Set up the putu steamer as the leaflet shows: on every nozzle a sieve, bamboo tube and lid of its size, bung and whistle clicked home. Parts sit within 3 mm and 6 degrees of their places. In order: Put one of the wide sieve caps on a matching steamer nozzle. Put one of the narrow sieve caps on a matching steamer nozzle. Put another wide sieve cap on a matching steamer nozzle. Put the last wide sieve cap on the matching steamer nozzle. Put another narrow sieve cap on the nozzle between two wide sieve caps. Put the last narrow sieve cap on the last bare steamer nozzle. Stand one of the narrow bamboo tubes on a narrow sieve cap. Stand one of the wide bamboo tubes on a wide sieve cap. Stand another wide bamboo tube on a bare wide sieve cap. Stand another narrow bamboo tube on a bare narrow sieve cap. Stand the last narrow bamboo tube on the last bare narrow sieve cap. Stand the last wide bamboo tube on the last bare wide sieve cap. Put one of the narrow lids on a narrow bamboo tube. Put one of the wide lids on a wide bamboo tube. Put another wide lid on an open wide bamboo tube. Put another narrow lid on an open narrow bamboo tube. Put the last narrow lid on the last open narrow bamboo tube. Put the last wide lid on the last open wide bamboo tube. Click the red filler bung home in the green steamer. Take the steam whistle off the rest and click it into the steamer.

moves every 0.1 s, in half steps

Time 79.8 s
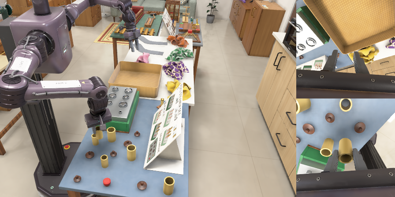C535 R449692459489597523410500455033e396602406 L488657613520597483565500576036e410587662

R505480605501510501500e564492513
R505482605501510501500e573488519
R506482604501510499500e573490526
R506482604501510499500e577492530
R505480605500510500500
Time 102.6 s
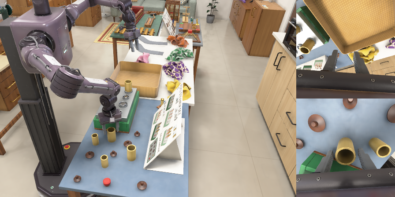C535 R460717480500600500407500463051e434605424 L488657613520596483565500576036e410587662

hold
hold
R499494499500500500492
R499478499
R499458501
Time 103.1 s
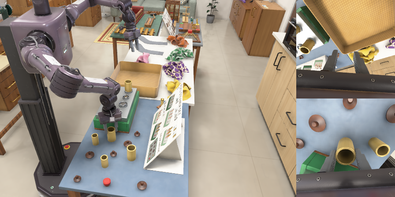C535 R460715480500600500407500463043e434604424 L488657613520596483565500576036e410587662

R497432503
R496412504e485458489
R496404514e495456497
R495408528e505462506
R494418545e523466523
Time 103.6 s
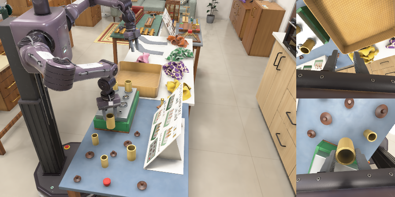C535 R460692483500600500407500463043e431594422 L487657613520596483565500576036e410587662

R495432563e540456542
R491452580e553450560
R489468590e559466573
R490482597e560470586
R489494600e556472597
